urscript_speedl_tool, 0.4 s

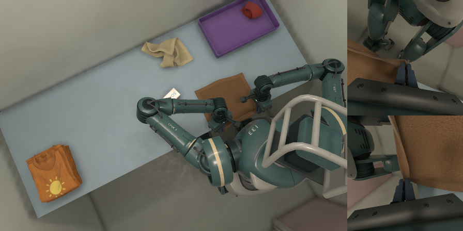R 426 1232 192, 19 90 -40, -40 45 80, 4. L 237 1231 92, 20 89 -42, -76 -13 -64, 4. Base. Camera 2061, 0 99 13, 100 0 0

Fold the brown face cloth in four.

speedl(in_tool([-0.001, -0.003, -0.004, -0.02, 0.00, 0.00]), a=5) # right
rq_move(153) # right
speedl(in_tool([0.000, 0.000, 0.000, 0.00, 0.00, 0.00]), a=5) # left
rq_move(255) # left
set_base([0.000, 0.000, 0.000])
